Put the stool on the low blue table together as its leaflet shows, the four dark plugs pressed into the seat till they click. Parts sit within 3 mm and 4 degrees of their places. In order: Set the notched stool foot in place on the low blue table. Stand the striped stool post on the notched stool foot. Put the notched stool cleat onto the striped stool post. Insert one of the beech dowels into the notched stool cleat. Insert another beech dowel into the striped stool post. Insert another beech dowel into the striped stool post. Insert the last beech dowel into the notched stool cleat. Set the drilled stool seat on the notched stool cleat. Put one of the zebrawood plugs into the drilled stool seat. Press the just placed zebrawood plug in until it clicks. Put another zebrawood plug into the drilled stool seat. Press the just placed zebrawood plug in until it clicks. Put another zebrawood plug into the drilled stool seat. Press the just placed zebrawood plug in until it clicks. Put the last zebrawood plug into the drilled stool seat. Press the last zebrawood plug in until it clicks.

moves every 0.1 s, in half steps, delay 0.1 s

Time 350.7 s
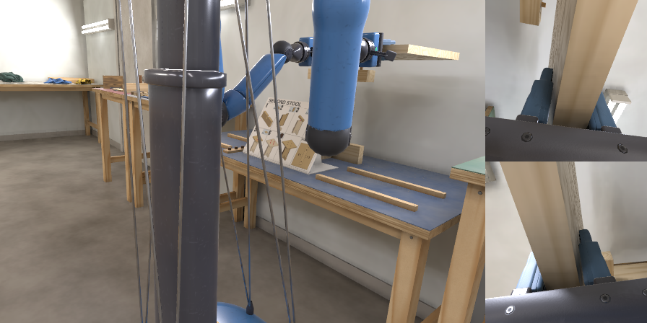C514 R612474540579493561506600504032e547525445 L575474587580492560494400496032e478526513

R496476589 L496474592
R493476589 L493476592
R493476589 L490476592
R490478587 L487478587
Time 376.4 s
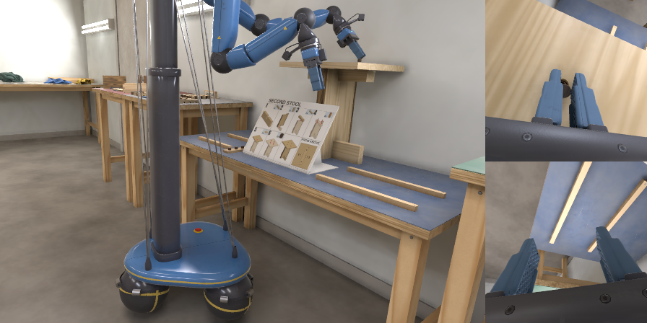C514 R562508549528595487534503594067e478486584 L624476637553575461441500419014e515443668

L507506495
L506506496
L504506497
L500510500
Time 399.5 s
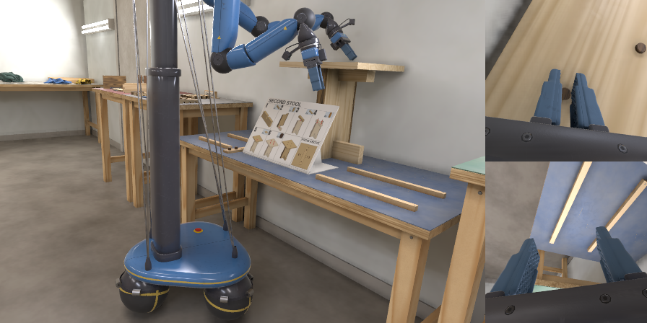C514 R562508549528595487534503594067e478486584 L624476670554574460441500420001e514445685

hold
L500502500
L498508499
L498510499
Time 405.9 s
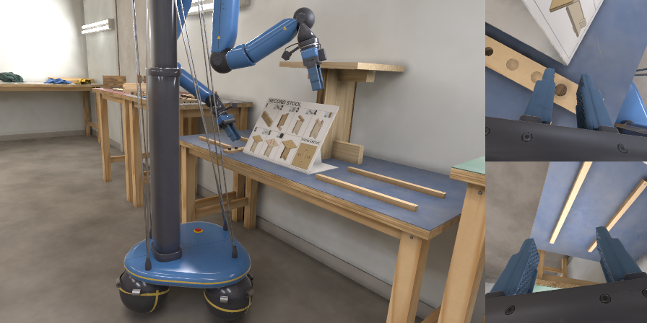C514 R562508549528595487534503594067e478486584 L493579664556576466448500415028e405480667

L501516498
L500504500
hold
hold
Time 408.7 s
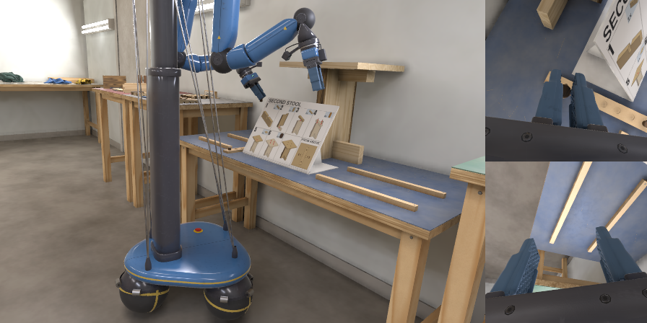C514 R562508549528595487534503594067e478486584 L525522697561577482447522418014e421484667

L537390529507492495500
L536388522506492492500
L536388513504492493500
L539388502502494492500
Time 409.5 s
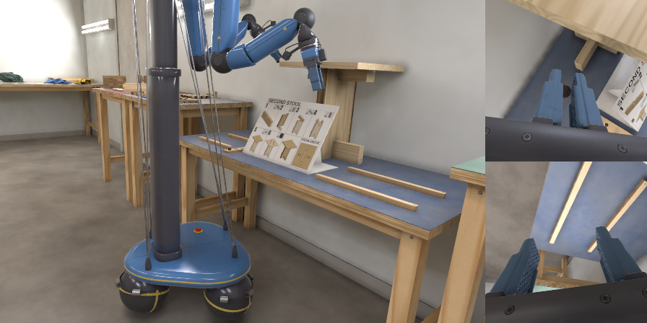C514 R562508549528595487534503594067e478486584 L545474697569571487456528415014e449486682

L582448433487512500500
L585464423487516505500
L584480419487520509500
L583490414487520509500
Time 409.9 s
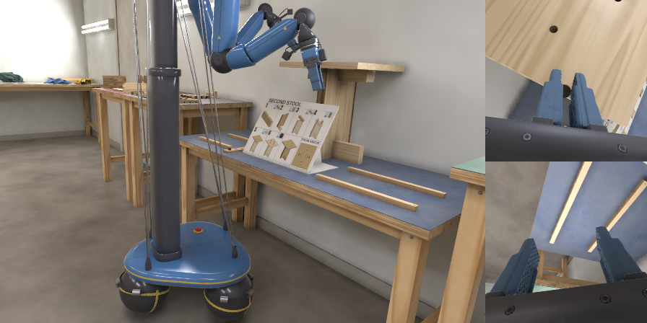C514 R562508549528595487534503594067e478486584 L564466680564571473446518418014e471480684

L578500409488520512500
L573506407488520514500
L565510405488520514500
L557518408491518513500
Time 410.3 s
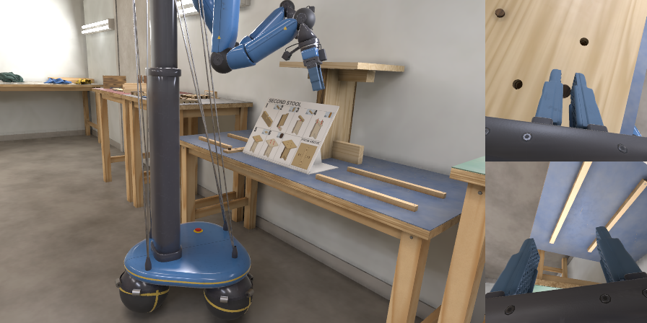C514 R562508549528595487534503594067e478486584 L581467660551574457433504426014e487472681

L543528430496514509500
L530534457496508504500
L514534480497502501500
L503528495
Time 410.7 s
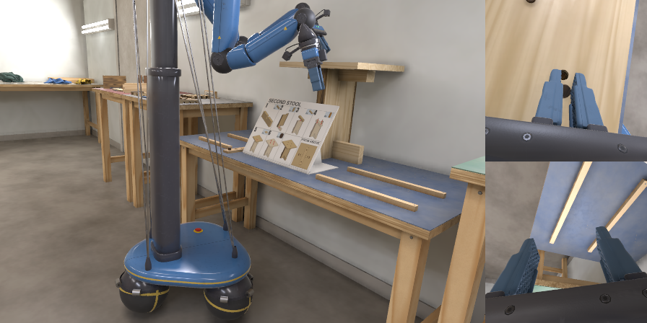C514 R562508549528595487534503594067e478486584 L588473648544576452428498431014e492468677

L497516501
hold
hold
hold
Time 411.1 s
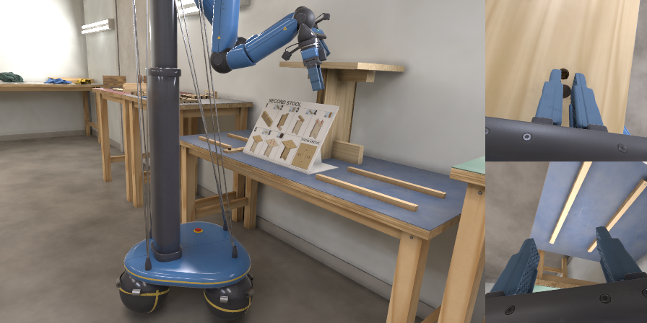C514 R562508549528595487534503594067e478486584 L588475649545575452428499431014e491469677

L502502501
L504502497
L505500494
L506500492
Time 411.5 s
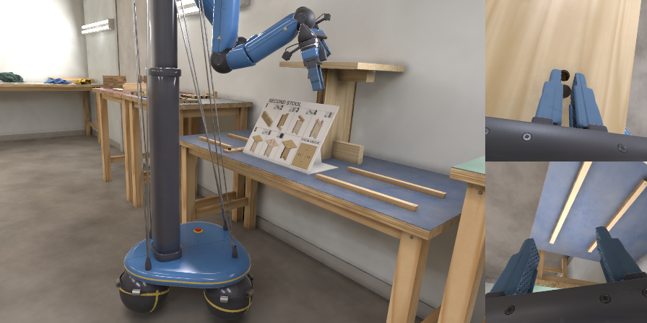C514 R562508549528595487534503594067e478486584 L589475648545575452428499431014e492469677

L508500493
L508502493501500498500
L508502493
L508502493
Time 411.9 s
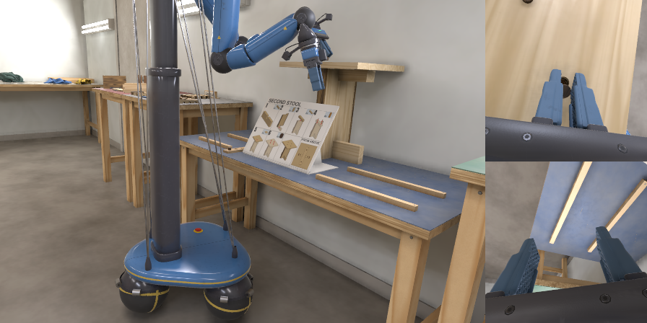C514 R562508549528595487534503594067e478486584 L590476646545575452428499431014e493468676

L508500493
L508500493
L506502492503500499500
L505504494
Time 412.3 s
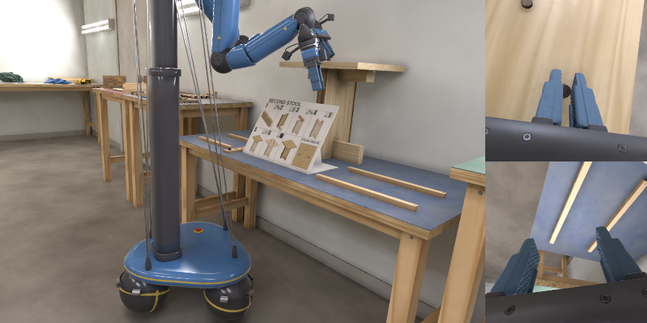C514 R562508549528595487534503594067e478486584 L592476645545575453428500431014e494467675

L504506497
L501508498
L500512500
L500512500
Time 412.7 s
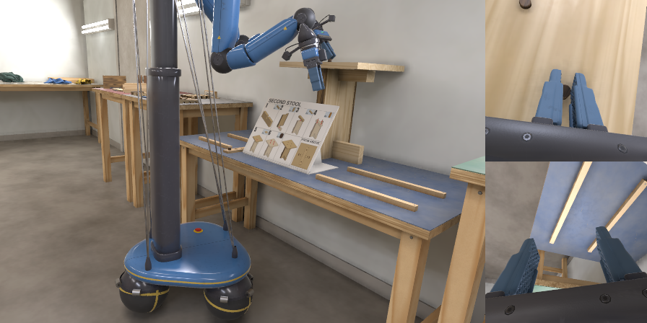C514 R562508549528595487534503594067e478486584 L593478644546576453428501431014e494467675

L500510500
L500514500
L502512501
hold
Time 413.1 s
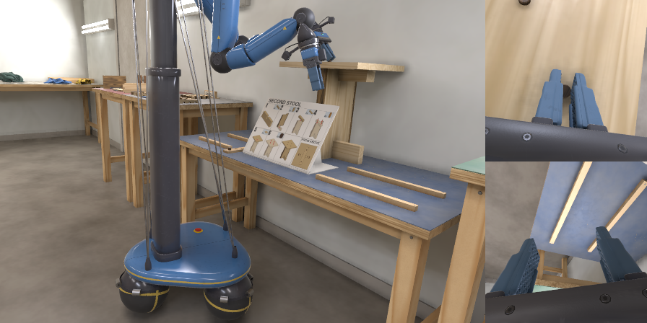C514 R562508549528595487534503594067e478486584 L593479644546575453428501431014e493468675

hold
L500508500499500502514
L500506500
L501502498
L501496498
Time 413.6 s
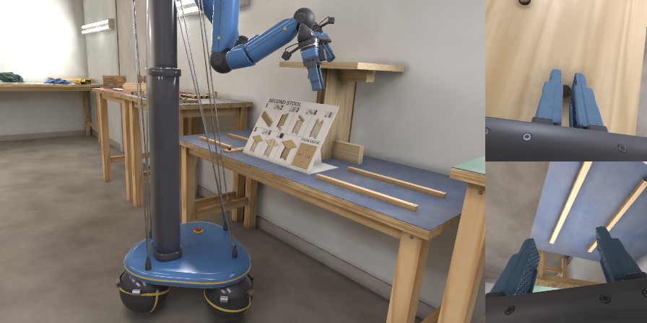C514 R562508549528595487534503594067e478486584 L593479644546575452428500431014e493468675

L500492500
L500486500
L498486499
L498490499
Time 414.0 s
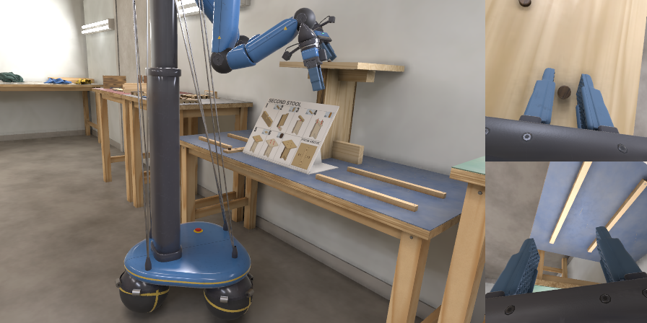C514 R562508549528595487534503594067e478486584 L593478644545575452428500431028e494467675

hold
hold
L500500500500500500472
hold
hold
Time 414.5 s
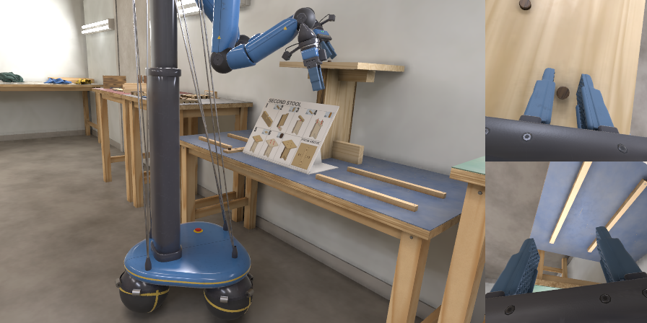C514 R562508549528595487534503594067e478486584 L593477644545575452428500431028e494467675

hold
hold
hold
L500502500
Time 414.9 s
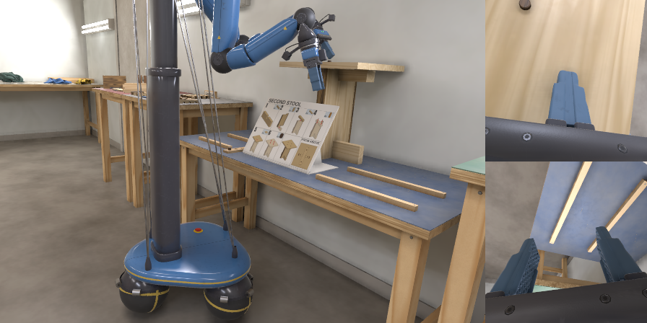C514 R562508549528595487534503594067e478486584 L593477644545575452428500431000e494467675

L500506500
L500508500
L500510500
L499512502
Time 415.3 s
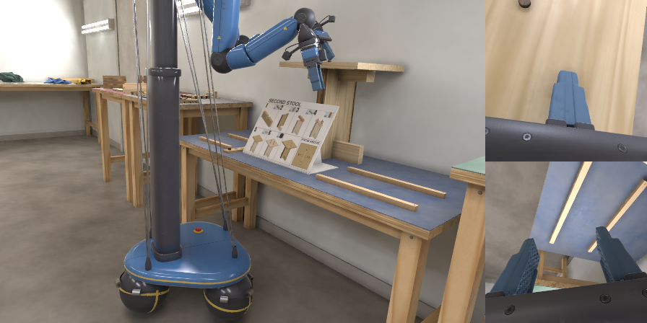C514 R562508549528595487534503594067e478486584 L593478644546575452428500431000e494467675

L499516502
L500520500
L500524500
L500528500
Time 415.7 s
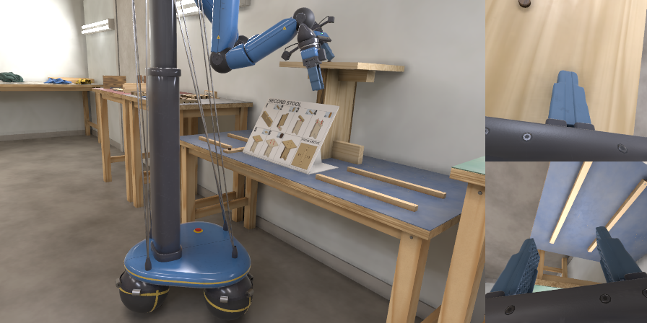C514 R562508549528595487534503594067e478486584 L593479644547574452428501431000e493468675

L500530500
L499528502
L499534502
L499538502
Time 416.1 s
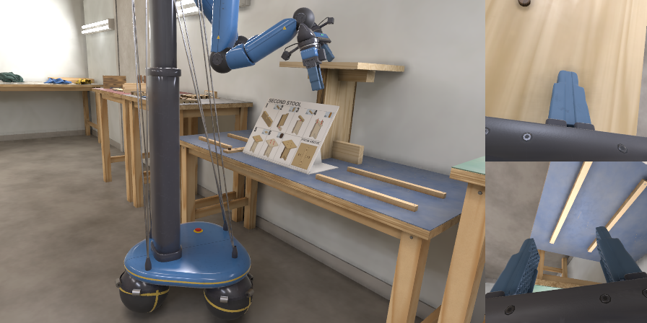C514 R561508549528595487534503594067e478486584 L593480644547574452428501431000e492468675

L499544502
L504504502501500503500
L504504502502500505500
hold
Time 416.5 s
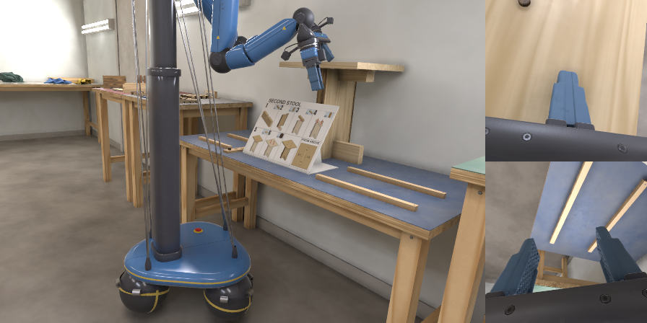C514 R562508549528595487534503594067e478486584 L593479644547574451428501431000e492468675

hold
hold
hold
hold
